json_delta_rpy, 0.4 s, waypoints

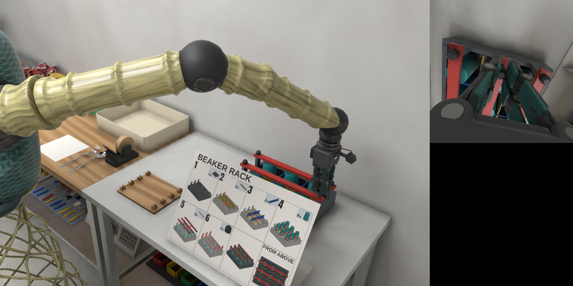R 886 -601 154, 0 0 -100, -97 -23 0, 13. Camera -37 -1252 926, 52 69 -50, 81 -59 2

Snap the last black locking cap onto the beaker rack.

{"arm": {"position": {"x": 0.0, "y": 0.2, "z": -18.2}, "grip": 0.00}}
